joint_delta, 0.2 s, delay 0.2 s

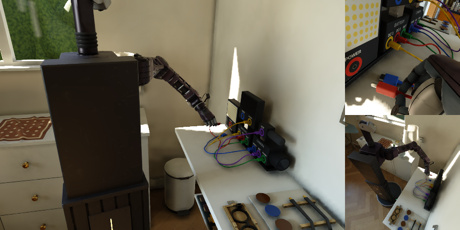R joints 85 29 136 71 7 41 -30, 223 -614 41, -8 -46 -88, -100 6 6, 0, tips 15 31 90, 16 46 92, 5 37 57, -8 35 51, -18 34 46. Torso joints 744. Base. Camera -772 22 592, 86 -33 -39, -36 -93 1

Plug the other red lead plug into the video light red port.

R402563456306643683478500t500502499i500497499m500500500r500500500l500500500
